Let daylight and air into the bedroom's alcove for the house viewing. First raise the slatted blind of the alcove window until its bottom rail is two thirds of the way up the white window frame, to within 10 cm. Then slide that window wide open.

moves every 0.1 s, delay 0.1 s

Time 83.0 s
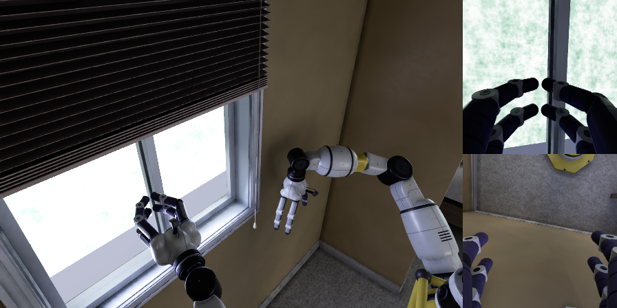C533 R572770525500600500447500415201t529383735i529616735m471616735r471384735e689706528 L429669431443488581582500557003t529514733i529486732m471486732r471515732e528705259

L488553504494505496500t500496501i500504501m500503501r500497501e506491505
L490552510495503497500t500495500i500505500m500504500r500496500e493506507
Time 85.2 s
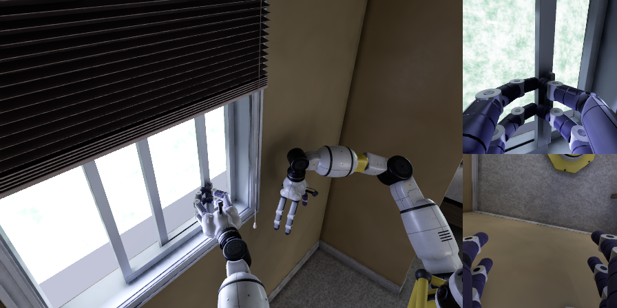C533 R572770525500600500447500415201t529383735i529616735m471616735r471384735e688706528 L472705490464500593593500536000t529505733i529487735m471485735r471503730e519717295

L546500546501506501500e508501538
L544500544501505500500e508502537
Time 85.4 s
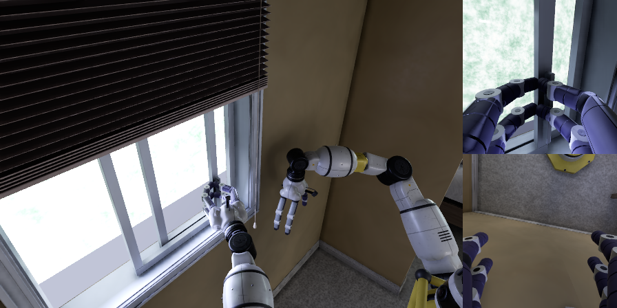C533 R572770525500600500447500415201t529383735i529616735m471616735r471384735e688706528 L480705499468501595595500532000t529505733i529487735m471485735r471503730e520716302

R501500501 L538500537500504500500e507503532
L531499529e506503525
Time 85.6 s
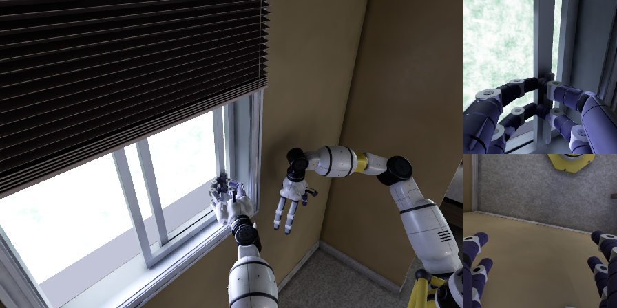C533 R572770525500600500447500415201t529383735i529616735m471616735r471384735e688706528 L488705506471500596596499529000t529505733i529487735m471485735r471503730e522716309

L519500517e503503515
Le501502507
